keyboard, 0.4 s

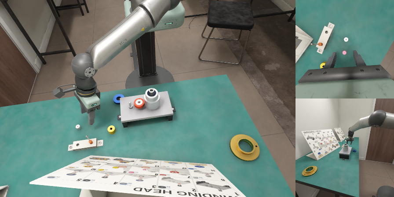R -268 589 377, -24 95 -19, -62 0 78, 54. Base. Camera 643, -5 80 60, 100 6 0

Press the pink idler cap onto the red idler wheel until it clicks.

> a1 f13 s2 x24
